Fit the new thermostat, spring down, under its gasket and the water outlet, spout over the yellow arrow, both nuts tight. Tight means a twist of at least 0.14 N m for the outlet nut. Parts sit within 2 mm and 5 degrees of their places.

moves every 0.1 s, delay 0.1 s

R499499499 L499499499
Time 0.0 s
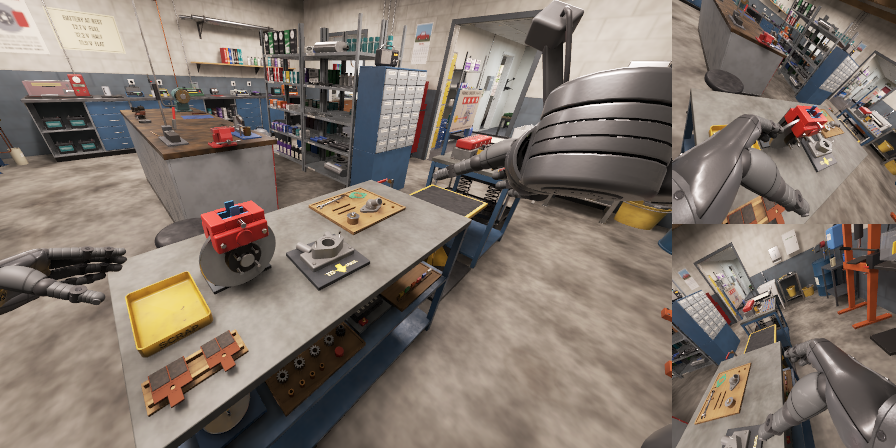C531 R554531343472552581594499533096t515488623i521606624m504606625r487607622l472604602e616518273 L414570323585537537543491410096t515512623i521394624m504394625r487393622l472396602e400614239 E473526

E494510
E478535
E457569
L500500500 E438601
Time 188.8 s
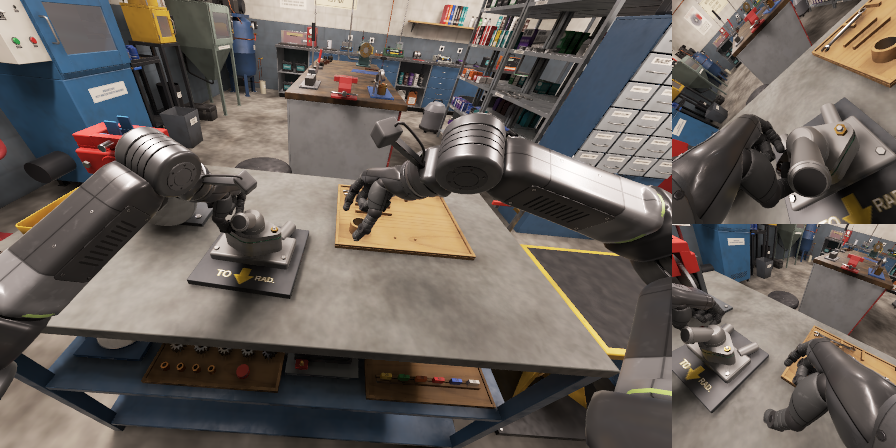C539 R514569341460591493483500599047t515504624i515589624m506543575r490540566l479539560e612543297 L453587354501600506488506401007t520470606i518438607m506457574r490460566l478461560e411574267 E474528

L484500494t496499500
L487501489
L491501487
L504499487t497499499
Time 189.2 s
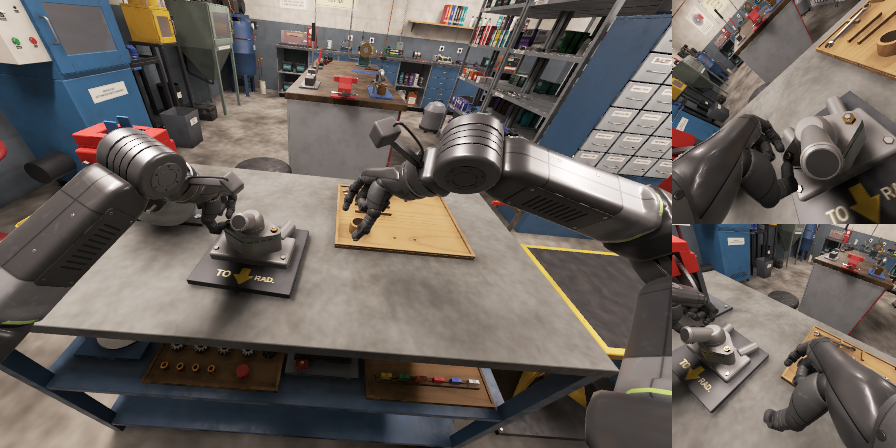C539 R514570341460591493483500599047t515504624i515589624m506543575r490540566l479539560e612543297 L449588352501600506488506401007t518469607i518437607m506457574r490460566l478461560e408574265 E474528

L512498491t499500500
L515498498t501500500
L517499504t501500500i501504499
L516498508i501505499
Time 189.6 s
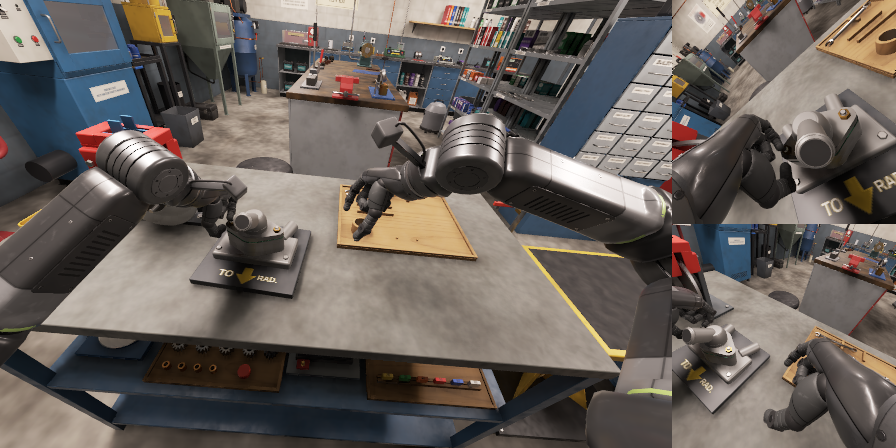C539 R514569341460591493483500599047t515504624i515589624m506543575r490540566l479539560e613543297 L453587351501600506489506401008t517469606i518435608m506457574r490460566l478461560e410575265 E474528

L504499511
L494499510i500501500
L487500506i500499500
L485499500
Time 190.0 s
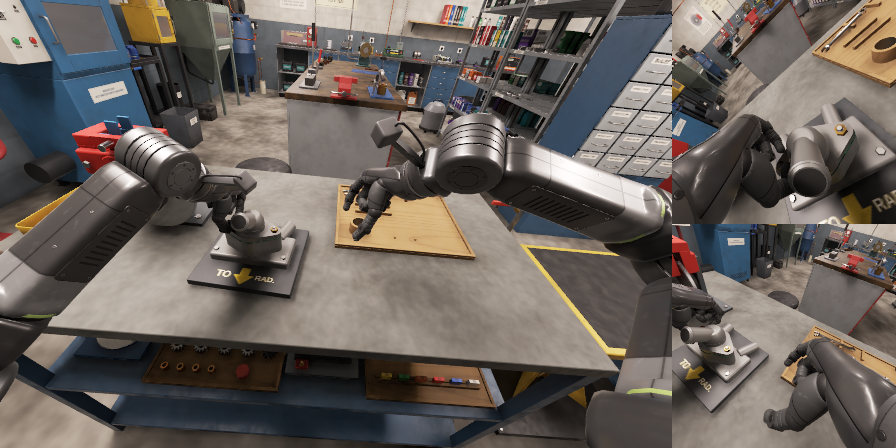C539 R514569341460591493483500599047t515504624i515589624m506543575r490540566l479539560e612543297 L453587354501600506488506401007t519470606i518438608m506457574r490460566l478461560e411574267 E474528

L484500494
L486501493
L488501495t493499500
L497499497t496499500
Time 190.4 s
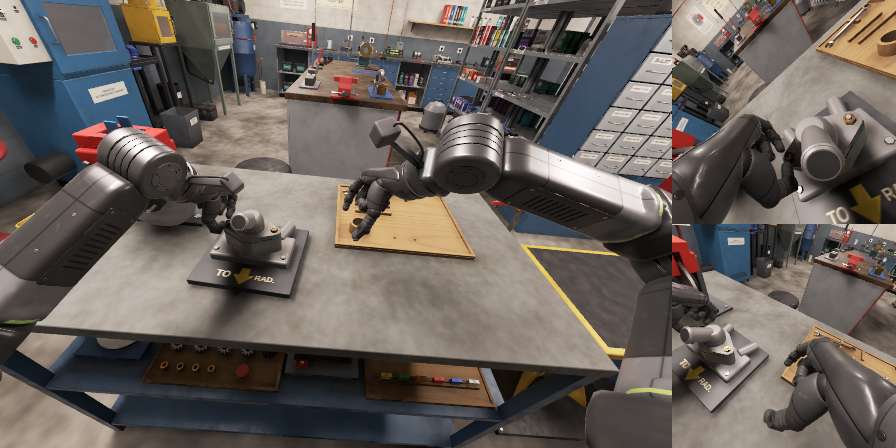C539 R514570341460591493483500599047t515504624i515589624m506543575r490540566l479539560e612543297 L449588353500600506488506401006t518469606i518437608m506457574r490460566l478461560e409575265 E474528

Lt499500500
hold
hold
Lt501500500
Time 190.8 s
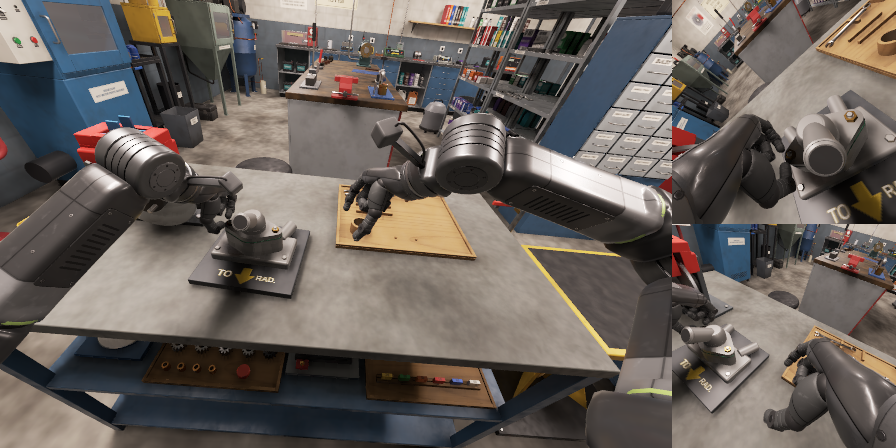C539 R514569341460591493483500599047t515504624i515589624m506543575r490540566l479539560e612543297 L449588353501600506488506401006t517468606i518437608m506457574r490460566l478461560e408575265 E474528

L500499496
L502499491
L506498489
L511498492
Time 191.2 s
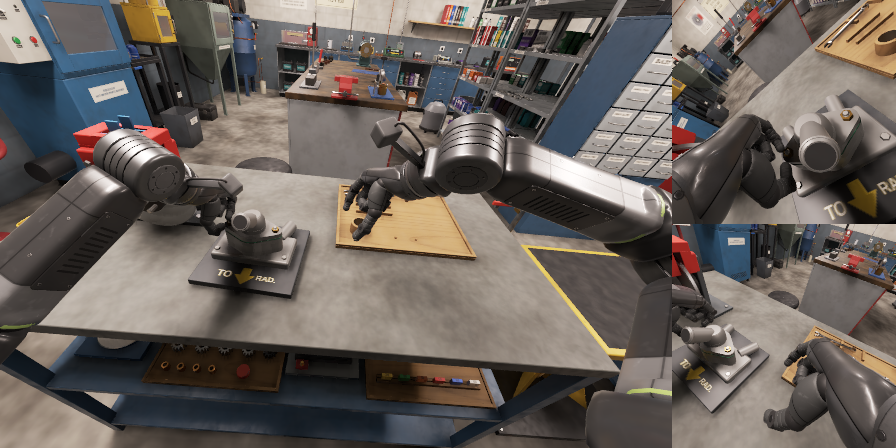C539 R514570341460591493483500599047t515504624i515589624m506543575r490540566l479539560e612543297 L450588351501600506488506401007t517468606i518435608m506457574r490460566l478461560e408576264 E474528

L514499498
L513500504i500505499
L507501508
L501499511i500503499
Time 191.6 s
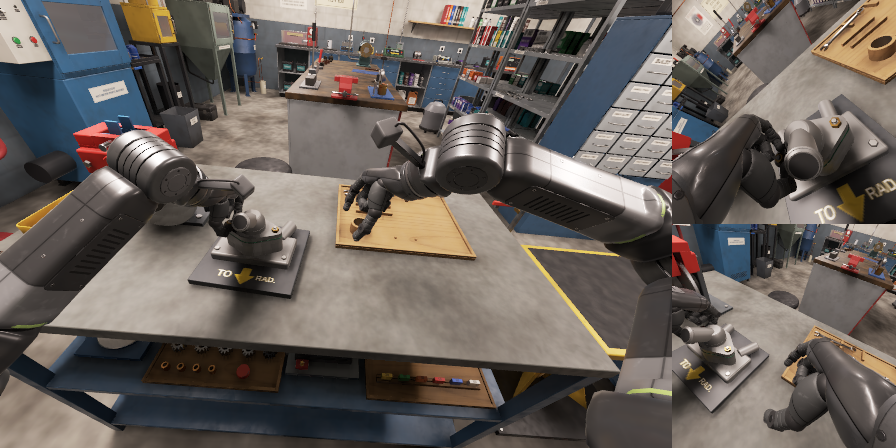C539 R514570341460591493483500599047t515504624i515589624m506543575r490540566l479539560e612543297 L454588351501600506488506401006t518469606i518437608m506457574r490460566l478461560e410575266 E474528

L494499510i500500499
L489499506i500499500
L485499500
L484500495e489500493
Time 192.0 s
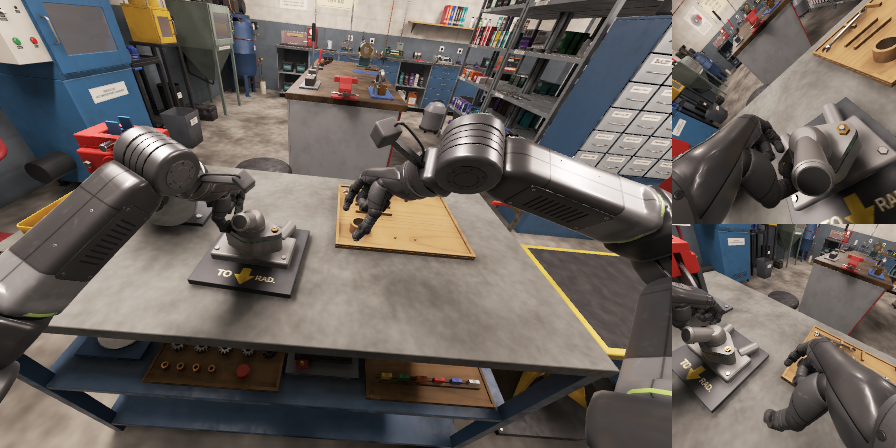C539 R514569341460591493483500599047t515504624i515589624m506543575r490540566l479539560e612543298 L452587355501600506488506401008t522471608i518438607m506457574r490460566l478461560e411574268 E474528

L487500490t494498498
L491500487
L503499487t496499499
L512498491t499500500
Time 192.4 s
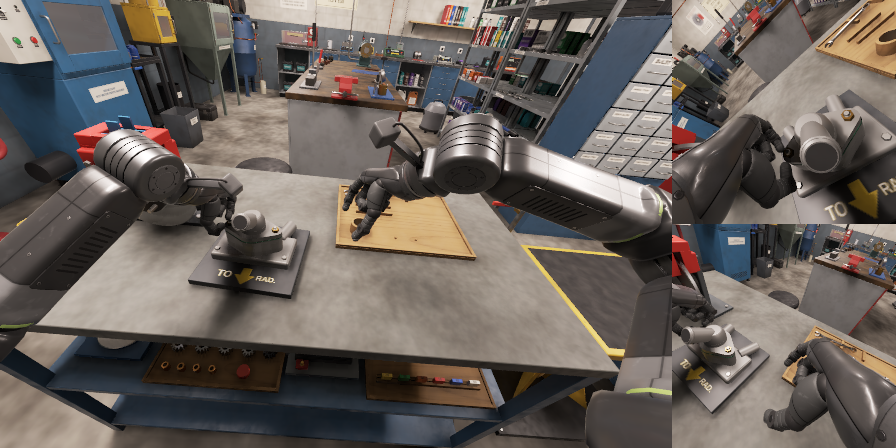C539 R514570341460591493483500599047t515504624i515589624m506543575r490540566l479539560e612543297 L449588351501600506488506401006t517468606i518437608m506457574r490460566l478461560e408575265 E474528

L515498498t501500501
L517499504i500504499
L513500508i501505498
L502499511
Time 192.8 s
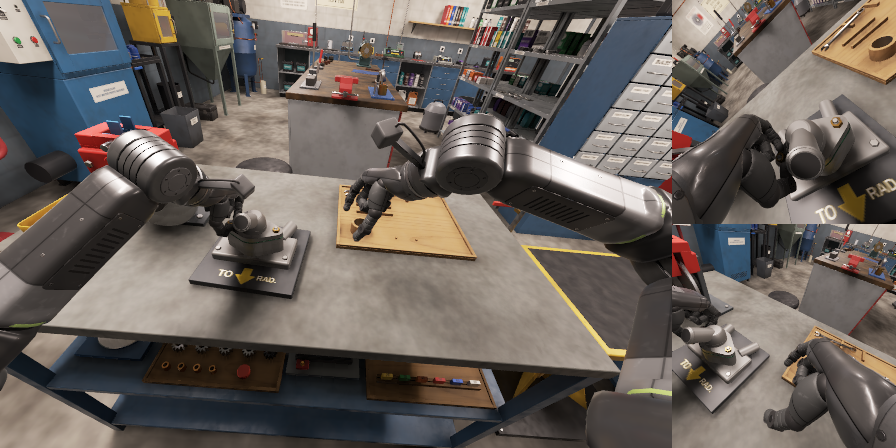C539 R514570341460591493483500599047t515504624i515589624m506543575r490540566l479539560e612543297 L454588352501600506488506401006t518468607i518437608m506457574r490460566l478461560e410575266 E474528

L493499510i500501500
L487499506i500499501
L485499500
L484500494t496498499
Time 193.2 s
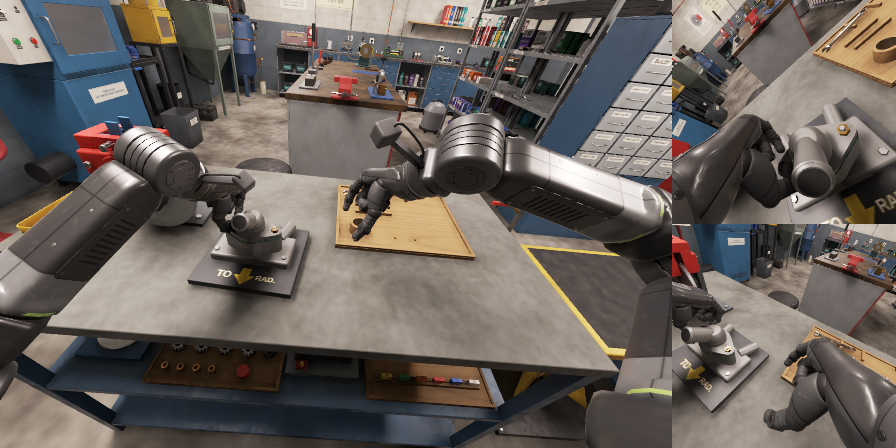C538 R514570341460591493483500599047t515504624i515589624m506543575r490540566l479539560e612543298 L452587355501600506488506401008t522470607i518438608m506457574r490460566l478461560e411574267 E474528

L487501489
L491501487
L504499488t497499499
L512497491t499500500
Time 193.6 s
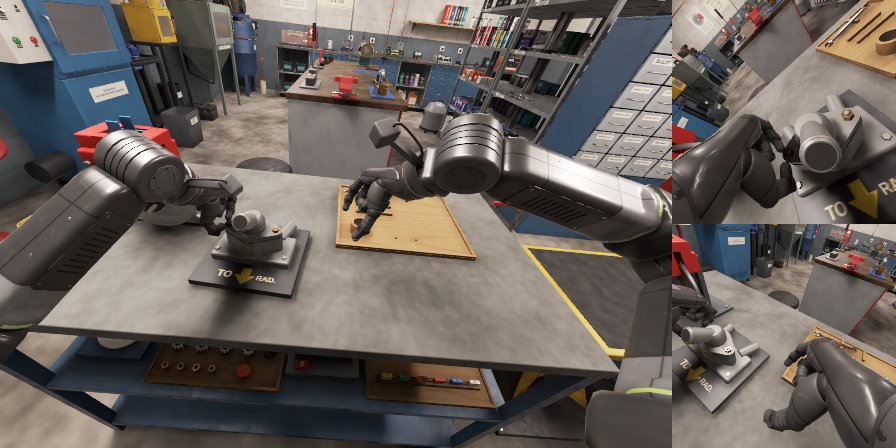C539 R514570341460591493483500599047t515504624i515589624m506543575r490540566l479539560e612543297 L450588351501600506488506401007t517468606i518436609m506457574r490460566l478461560e408575264 E474528

L515498497t501500500
L516499504i501504498
L508500508i501505498
L500499511
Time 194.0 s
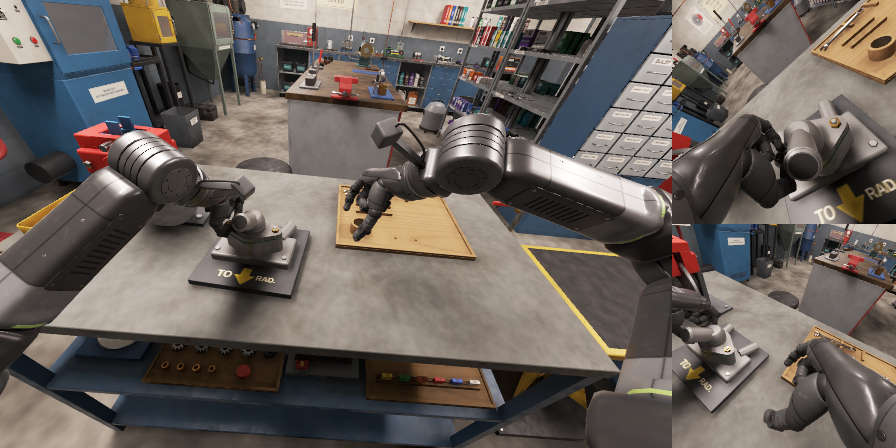C539 R514570341460591493483500599047t515504624i515589624m506543575r490540566l479539560e612543297 L454588352501600506488506401006t517468606i518437608m506457574r490460566l478461560e409575266 E474528

L493499510i499500500
L488499506i500499500
L485499500
L484500495t496498499
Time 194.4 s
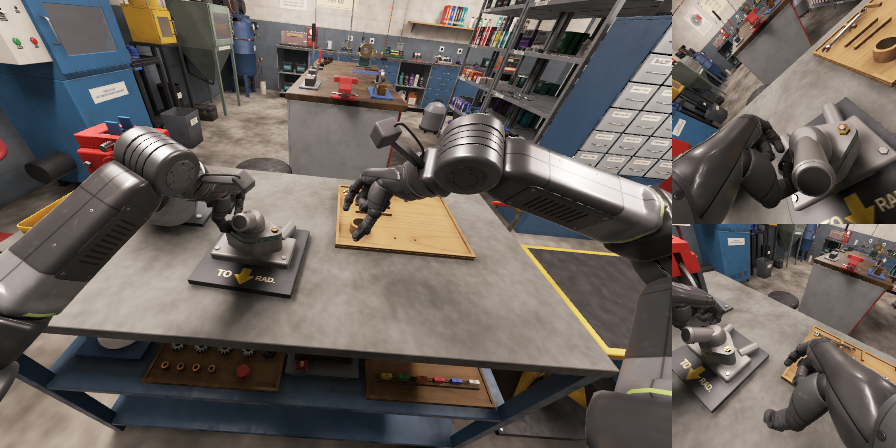C538 R514570341460591493483500599047t515504624i515589624m506543575r490540566l479539560e612543298 L452587355501600506488506401008t523470607i518437607m506457574r490460566l478461560e410574267 E474528

L487500490
L491500487
L503499487t496499499
L512498491t499500500
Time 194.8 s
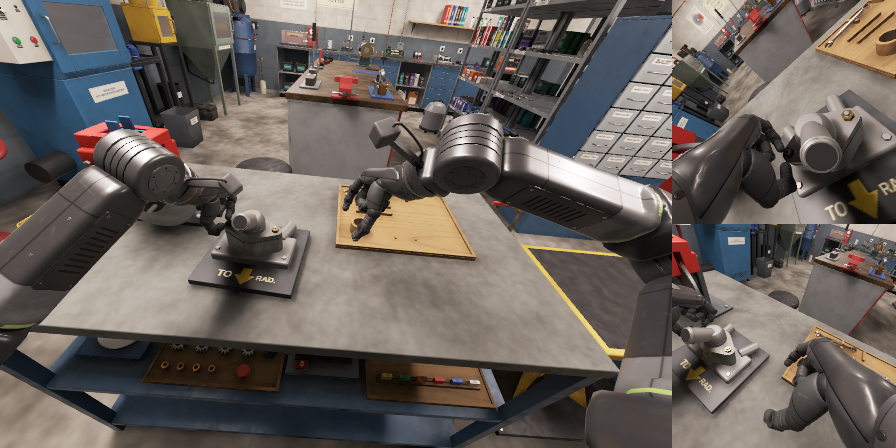C539 R514570341460591493483500599047t515504624i515589624m506543575r490540566l479539560e612543297 L449588351501600506488506401007t517469606i518437608m506457574r490460566l478461560e408575265 E474528

L515498497t501500500e505497504
L517499504i500504499
L516499508i501505499
L503500512
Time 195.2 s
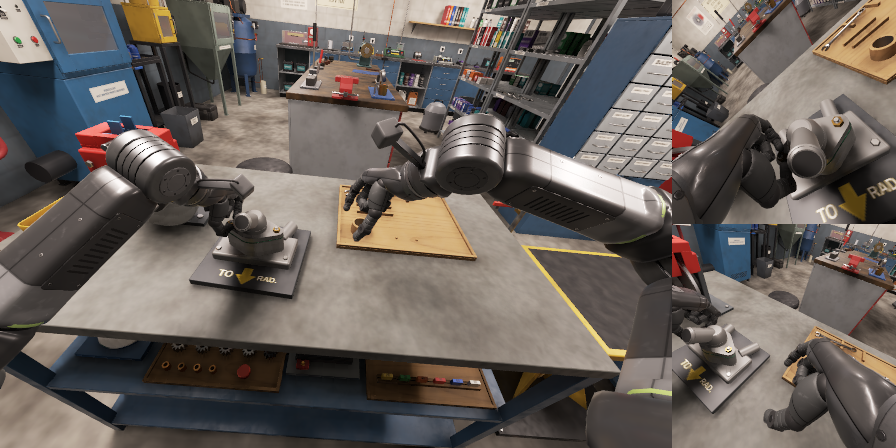C539 R514570341460591493483500599047t515504624i515589624m506543575r490540566l479539560e612543297 L454588352501600506488506401007t517469606i518437608m506457574r490460566l478461560e409575266 E474528

L493499510i500501500
L487499506i500499500
L485499500
L484500494t496499500
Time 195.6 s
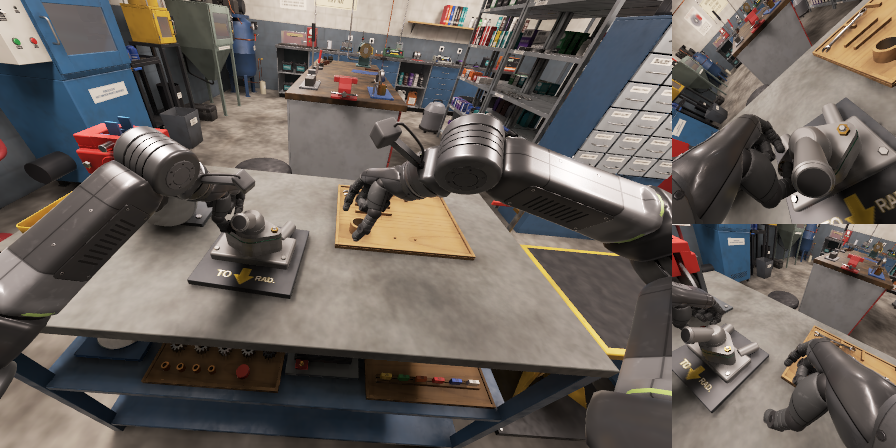C538 R514570341460591493483500599047t515504624i515589624m506543575r490540566l479539560e612543298 L452587355501600506488506401008t522470607i518438608m506457574r490460566l478461560e411574267 E474528

L487501489
L491501487t493499500
L504499488t497499499
L512497491t499500500
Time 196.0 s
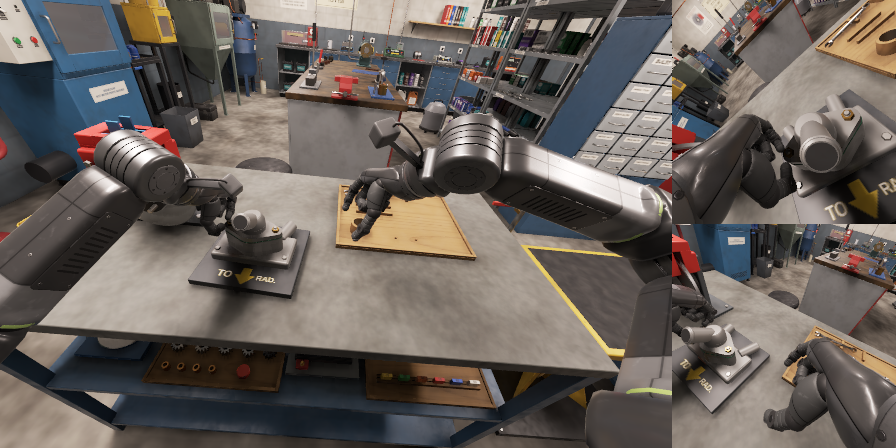C539 R514570341460591493483500599047t515504624i515589624m506543575r490540566l479539560e612543297 L449588351501600506488506401007t517469607i518437608m506457574r490460566l478461560e408575265 E474528

L515498497t501500500
L517498503t501500500
L514499508i501505498
L502499512i500503499
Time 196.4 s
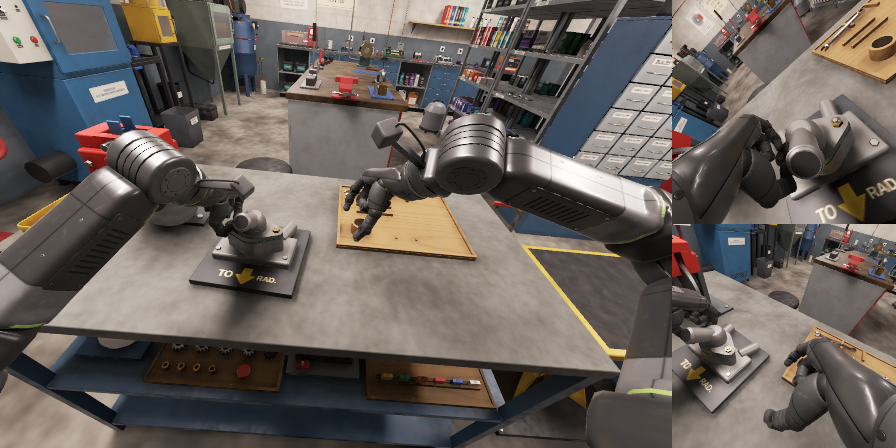C539 R514570341460591493483500599047t515504624i515589624m506543575r490540566l479539560e612543297 L454588351501600506488506401007t517469606i518436608m506457574r490460566l478461560e410575266 E474528

L493499510i500501500
L487499506
L485499500i500499500
L484500494
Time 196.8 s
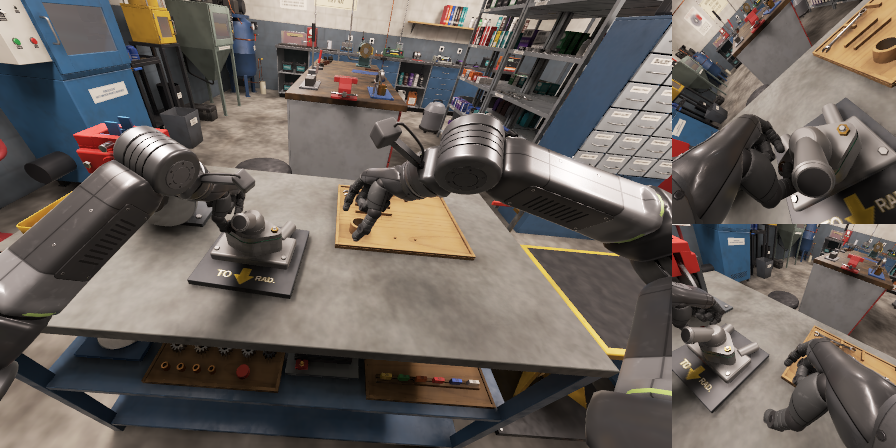C538 R514570341460591493483500599047t515504624i515589624m506543575r490540566l479539560e612543298 L452587355501600506488506401008t522470607i518438608m506457574r490460566l478461560e411574267 E474528

L487501489t494498499
L491501487t493498499
L504499488t497499499
L512498491t499500500
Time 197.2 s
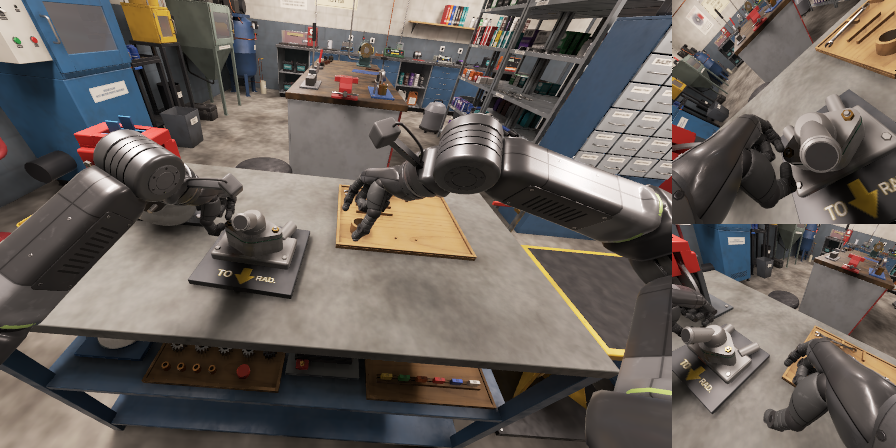C539 R514570341460591493483500599047t515504624i515589624m506543575r490540566l479539560e612543297 L450588351501600506488506401007t517468606i518436608m506457574r490460566l478461560e408576264 E474528

L515498497t501500500
L517499503i501504499
L516499508
L503499512i500504499
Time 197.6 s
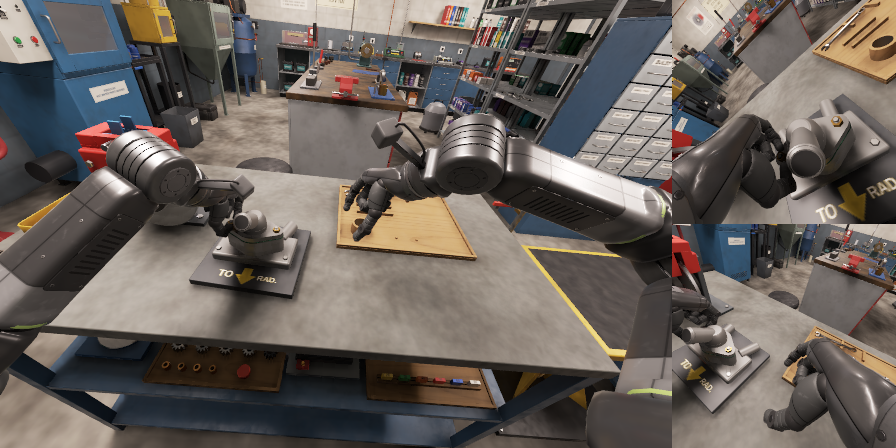C539 R514570341460591493483500599047t515504624i515589624m506543575r490540566l479539560e612543297 L454588351501600506488506401007t517468606i518436608m506457574r490460566l478461560e410575266 E474528

L493498510i500501500
L487499506i500499500
L485500500
L484500494t496499500e489500493
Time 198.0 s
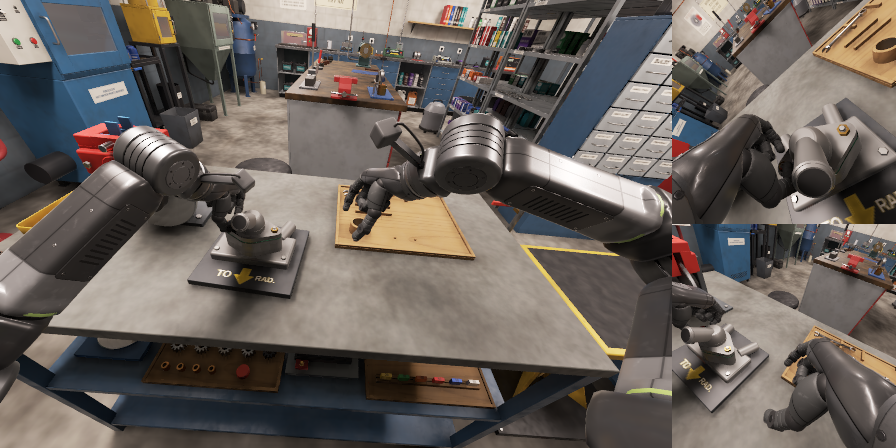C538 R514570341460591493483500599047t515504624i515589624m506543575r490540566l479539560e612543298 L452587355501600506488506401007t522470607i518438608m506457574r490460566l478461560e411574267 E474528

L486501492
Lt493499500
Lt497499500
L501498498t499500500
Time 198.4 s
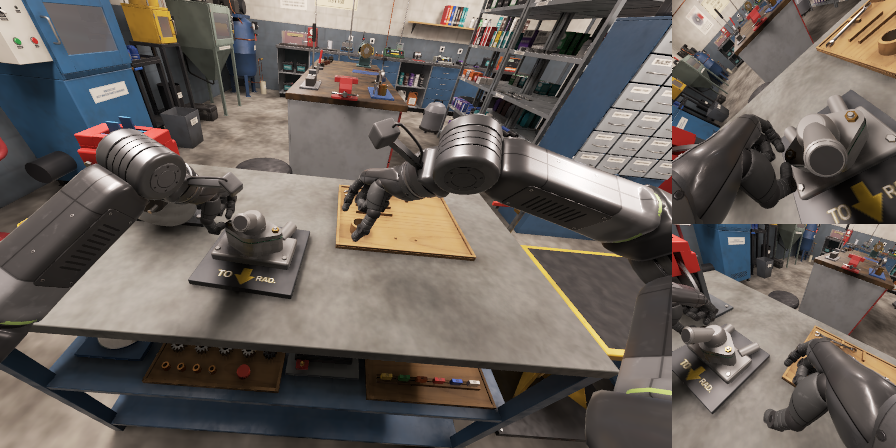C539 R514570341460591493483500599047t515504624i515589624m506543575r490540566l479539560e612543297 L449588353501600506488506401007t517469606i518437608m506457574r490460566l478461560e409574265 E474528

Lt501500500
hold
hold
L500499494
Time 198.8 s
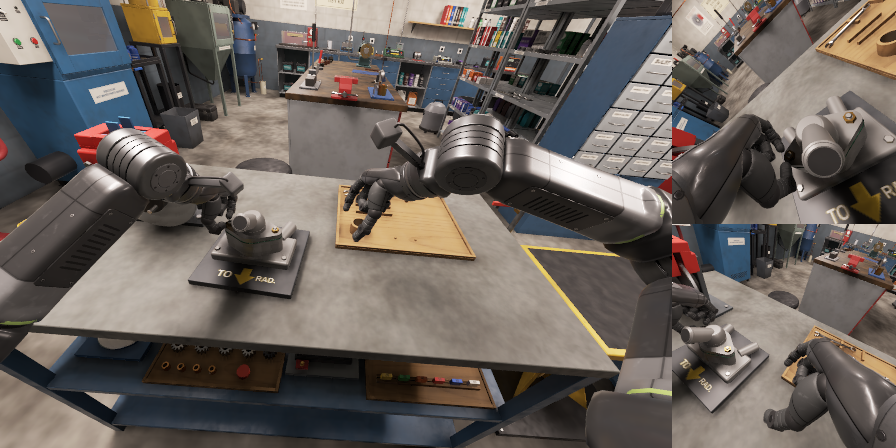C539 R514570341460591493483500599047t515504624i515589624m506543575r490540566l479539560e612543297 L449588353501600506488506401006t518468606i518437608m506457574r490460566l478461560e408574265 E474528

L503499489
L509498489
L513498494i500501500
L515499501
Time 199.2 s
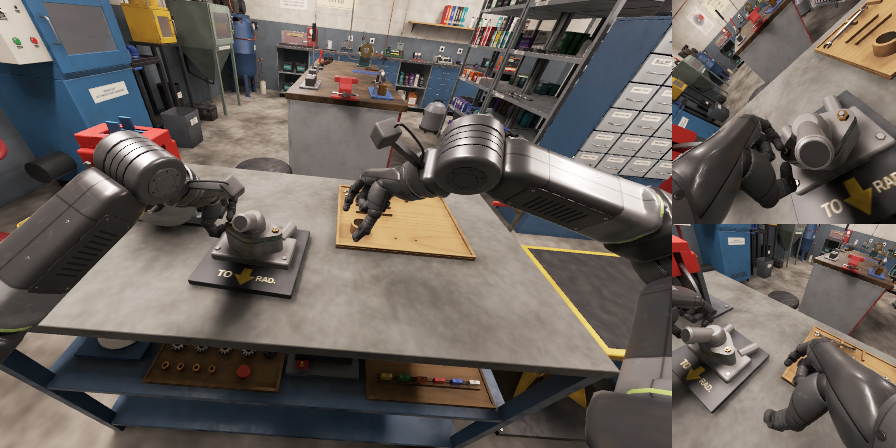C539 R514570341460591493483500599047t515504624i515589624m506543575r490540566l479539560e612543297 L451587350501600506489506401008t518468606i517433609m506457574r490460566l478461560e407575264 E474528

L510501506500501500500i501505499
L503500510i501505499
L497499511i500501500
L491499508
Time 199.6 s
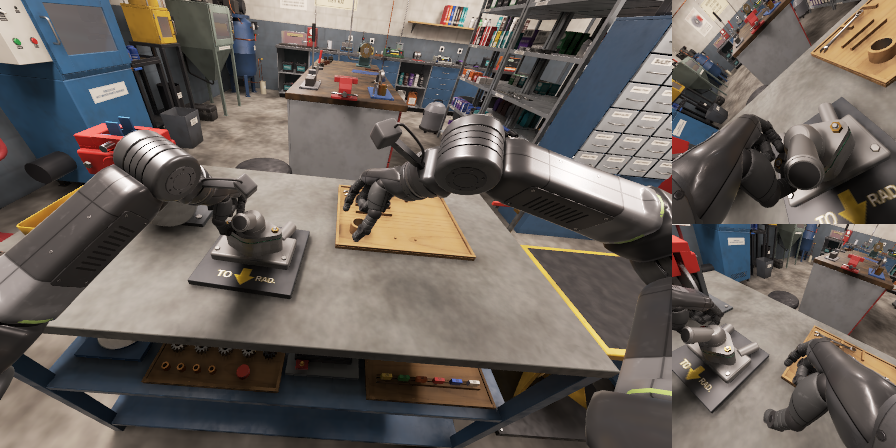C539 R514570341460591493483500599047t515504624i515589624m506543575r490540566l479539560e612543297 L454588353501600506488506401006t518469606i518438608m506457574r490460566l478461560e410575266 E474528

L487498503
L485499497t498498499
L485500492t495497499
L489500488
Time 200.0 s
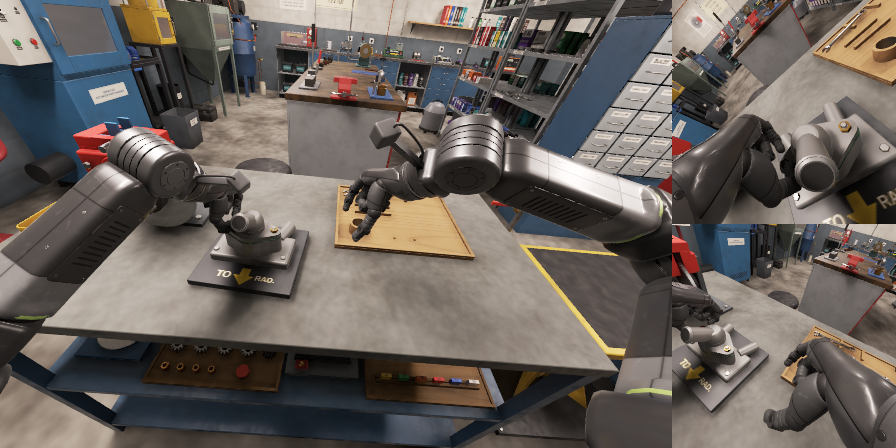C538 R513570341460591493483500599047t515504624i515589624m506543575r490540566l479539560e611543298 L450588354500600506488506401007t520470607i518438608m506457574r490460566l478461560e408575266 E474528

L498499486t495498499
L509498489t499500500
L514498494t501501500
L517499501
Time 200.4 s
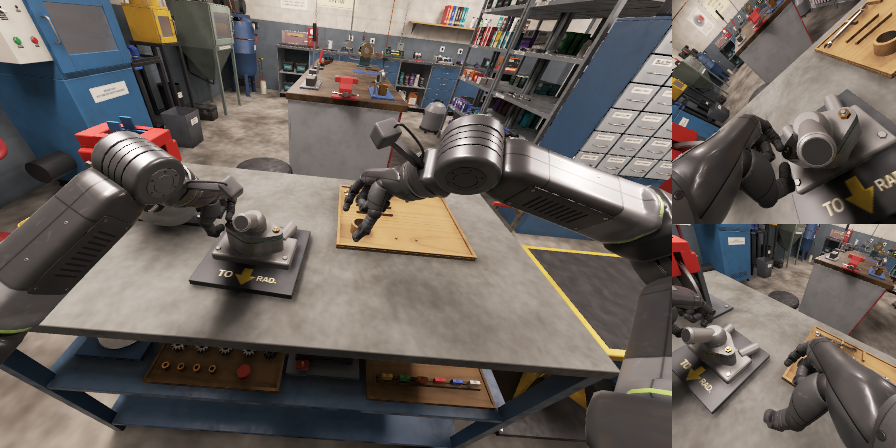C539 R514570341460591493483500599047t515504624i515589624m506543575r490540566l479539560e613543297 L450588350501600507489507401007t516468606i517434609m506457574r490460566l478461560e408576264 E474528

L517499506i501504498
L511499510i501505498
L499499511i500502499
L490499508i499500500
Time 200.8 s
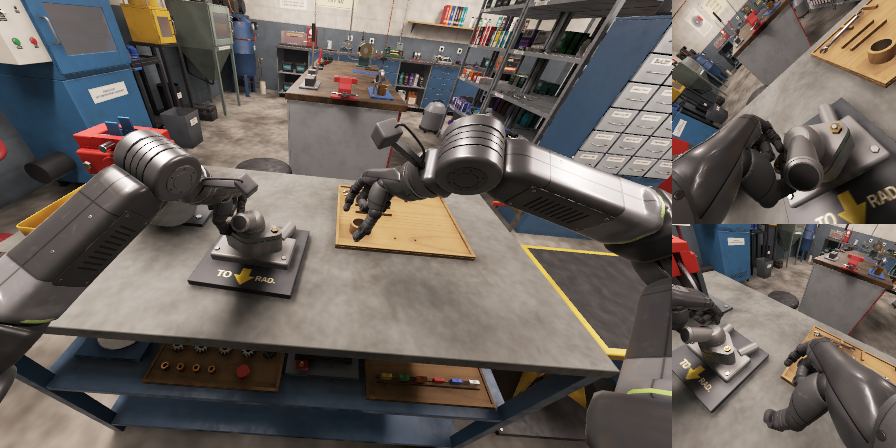C539 R514570341459591493483500599047t515504624i515589624m506543575r490540566l479539560e612543297 L454588354501600506488506401006t518469606i518438607m506457574r490460566l478461560e411574267 E474528

L485499503i500499500
L484499497
L485500491t495498499
L489501488
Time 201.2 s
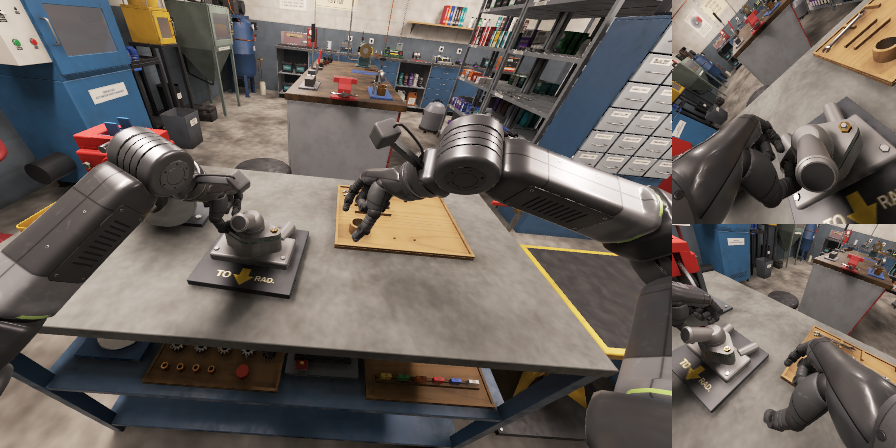C538 R513570341460591493483500599047t515504624i515589624m506543575r490540566l479539560e611543298 L451587354501600506487506401008t523470607i518438607m506457574r490460566l478461560e410574267 E474528

L498500487t496498499
L509498489t499500500
L514498494t501500500
L517498501e507496506
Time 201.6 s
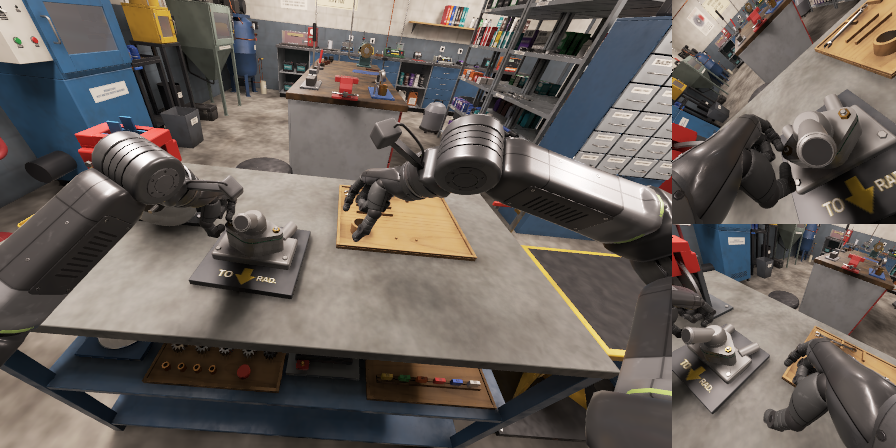C539 R514570341460591493483500599047t515504624i515589624m506543575r490540566l479539560e613543297 L450588350501600507489507401008t517468606i517434609m506457574r490460566l478461560e408576264 E474528

L517499506i501505499
L510499510i501505499
L499499511i500501500
L489499508
